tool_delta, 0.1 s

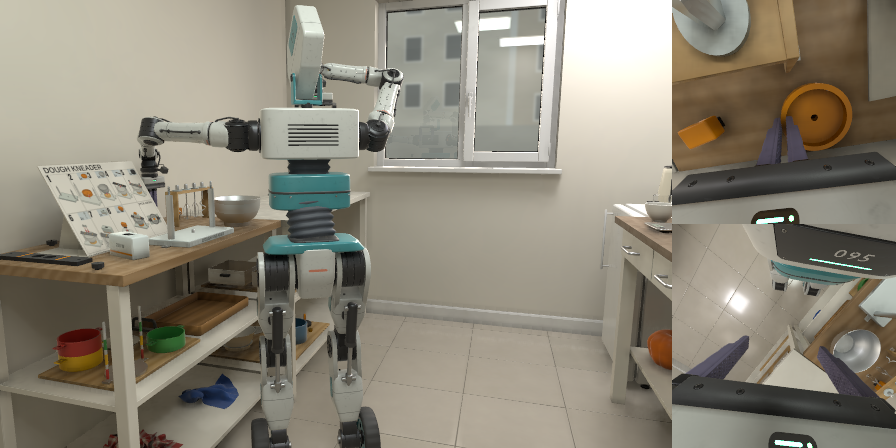R -80 -28 2045, 0 100 0, -98 0 -20, 128. L -754 298 2066, 0 100 0, -34 1 -94, 9. Base. Camera 1189, 0 16 99, 100 0 0

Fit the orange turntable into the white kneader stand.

L500500497500500500491 B500500500
